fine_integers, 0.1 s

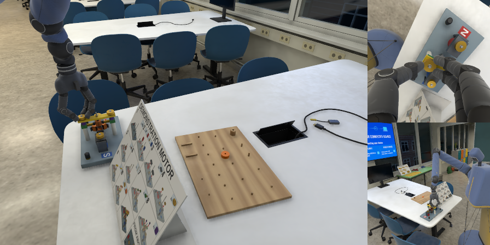R 611 49 146, 0 1 -100, 98 -21 0, 18, tips 0 -21 176, 15 19 177, -15 20 177. Base. Camera 123 -710 650, 71 43 -56, 51 -86 -1
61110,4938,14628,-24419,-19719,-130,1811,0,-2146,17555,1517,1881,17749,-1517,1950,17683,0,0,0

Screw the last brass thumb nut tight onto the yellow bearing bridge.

61119,4836,14611,-27203,-15656,-129,339,0,-46,16755,1517,181,17149,-1517,450,17183,4,-10,0
